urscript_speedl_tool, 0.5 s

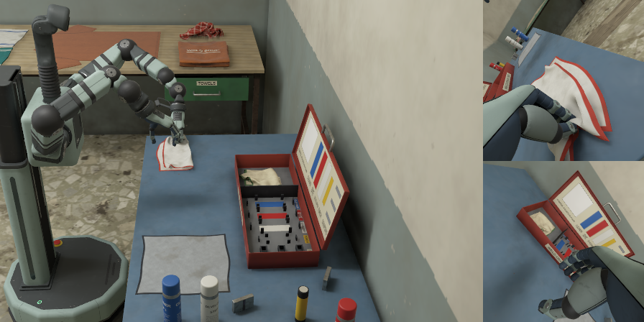R -223 892 1595, 0 100 0, 100 0 8, 52, tips 12 7 105, 18 72 105, 3 72 106, -11 72 102. L -235 1118 2000, 0 100 -2, -8 3 100, 0, tips 12 -31 105, 17 -42 105, 4 -42 106, -11 -39 102. Base. Camera 1132, 1 52 86, 100 -3 0

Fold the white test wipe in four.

speedl(in_tool([0.000, 0.000, 0.000, 0.00, 0.00, 0.00]), a=5) # right
rq_move(89) # right
set_thumb([0.000, 0.000, 0.000]) # right
set_index([0.000, 0.000, 0.000]) # right
set_middle([0.000, 0.000, 0.000]) # right
set_ring([0.000, 0.000, 0.000]) # right
speedl(in_tool([0.001, -0.010, 0.001, 0.00, 0.00, 0.00]), a=5) # left
rq_move(255) # left
set_thumb([0.000, 0.000, 0.000]) # left
set_index([0.000, 0.000, 0.000]) # left
set_middle([0.000, 0.000, 0.000]) # left
set_ring([0.000, 0.000, 0.000]) # left
set_base([0.000, 0.000, 0.000])
